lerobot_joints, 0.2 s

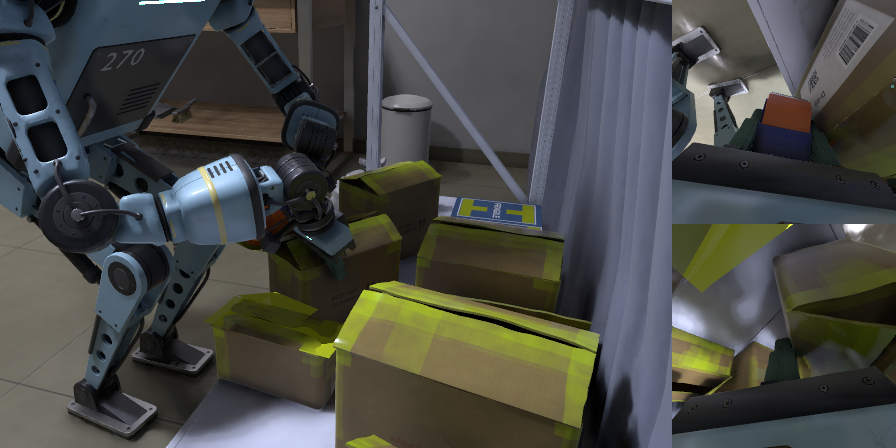R joints 65 14 -47 91 36 -75 -14, 513 -14 427, 15 39 -91, -87 48 6, 0. L joints 58 36 -58 113 53 -71 -64, 361 79 421, -11 -45 -89, 88 -47 13, 58. Torso joints 165. Base. Camera 850 -819 899, -36 84 -40, 92 39 0
{"right_j1.pos": 64.5, "right_j2.pos": 13.7, "right_j3.pos": -47.3, "right_j4.pos": 91.5, "right_j5.pos": 35.7, "right_j6.pos": -74.8, "right_j7.pos": -14.3, "right_grip.pos": 0, "left_j1.pos": 58.5, "left_j2.pos": 36.1, "left_j3.pos": -57.9, "left_j4.pos": 112.5, "left_j5.pos": 53.4, "left_j6.pos": -70.9, "left_j7.pos": -64.1, "left_grip.pos": 52, "t1.pos": 165.2, "forward.pos": 0.0, "left.pos": 0.0, "turn_left.pos": 0.0}

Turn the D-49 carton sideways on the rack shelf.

{"right_j1.pos": 58.2, "right_j2.pos": 15.2, "right_j3.pos": -45.7, "right_j4.pos": 99.2, "right_j5.pos": 28.1, "right_j6.pos": -75.8, "right_j7.pos": -2.0, "right_grip.pos": 0, "left_j1.pos": 63.0, "left_j2.pos": 36.0, "left_j3.pos": -59.9, "left_j4.pos": 109.2, "left_j5.pos": 59.9, "left_j6.pos": -73.8, "left_j7.pos": -75.7, "left_grip.pos": 44, "t1.pos": 165.2, "forward.pos": 0.0, "left.pos": 0.0, "turn_left.pos": 0.0}
